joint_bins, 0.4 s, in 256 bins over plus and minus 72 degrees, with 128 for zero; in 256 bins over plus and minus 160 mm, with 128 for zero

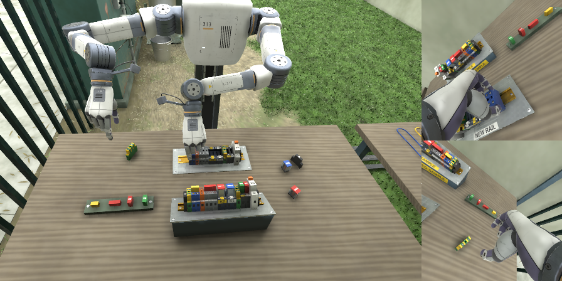R joints 71 74 -62 108 66 -71 39, 560 -389 152, 0 1 -100, 100 -8 0, 40, tips 15 9 125, 15 85 125, 6 44 74, -10 40 66, -21 39 59. L joints 81 -4 -91 74 45 -81 82, 592 -142 52, 0 0 -100, -100 0 0, 25, tips 15 -18 124, 14 -72 125, 7 -45 63, -10 -43 56, -22 -42 51. Torso joints 665. Base. Camera 1140 -158 693, -68 11 -72, 10 99 5

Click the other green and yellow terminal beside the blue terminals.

124 126 126 133 116 125 147 108 128 128 128 128 128 128 128 128 128 128 128 128 128 128 128 133 129 132 130 132 124 126 95 128 132 128 128 122 128 128 128 132 128 129 134 128 130 133 129 128 128 128
